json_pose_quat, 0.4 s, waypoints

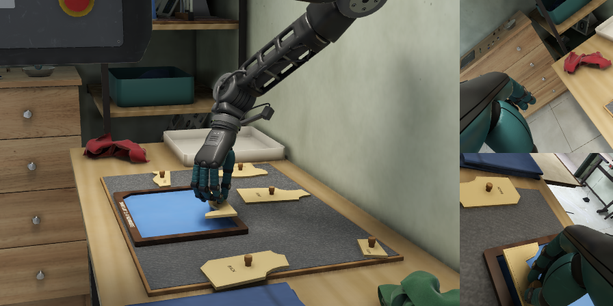R 206 -352 69, 2 -9 -100, -64 76 -8, 7, tips 16 36 124, 21 58 123, 5 58 121, -12 70 122. L 460 -4 332, 0 0 -100, -100 0 0, 96, tips 15 12 123, 21 -106 124, 4 -106 125, -13 -107 122. Base. Camera -971 -9 478, 93 -29 -25, -29 -96 1
{"right": {"position": [0.206, -0.352, 0.069], "rotation": [0.005, 0.340, -0.939, 0.046], "gripper": 0.007, "thumb": [0.016, 0.036, 0.124], "index": [0.021, 0.058, 0.123], "middle": [0.005, 0.058, 0.121], "ring": [-0.012, 0.070, 0.122]}, "left": {"position": [0.460, -0.004, 0.332], "rotation": [0.000, -0.707, 0.707, 0.000], "gripper": 0.096, "thumb": [0.015, 0.012, 0.123], "index": [0.021, -0.106, 0.124], "middle": [0.004, -0.106, 0.125], "ring": [-0.013, -0.107, 0.122]}, "base": [0.000, 0.000, 0.000]}

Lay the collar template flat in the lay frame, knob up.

{"right": {"position": [0.205, -0.349, 0.063], "rotation": [0.005, 0.352, -0.935, 0.047], "gripper": 0.000, "thumb": [0.015, 0.040, 0.123], "index": [0.021, 0.056, 0.122], "middle": [0.005, 0.057, 0.120]}}
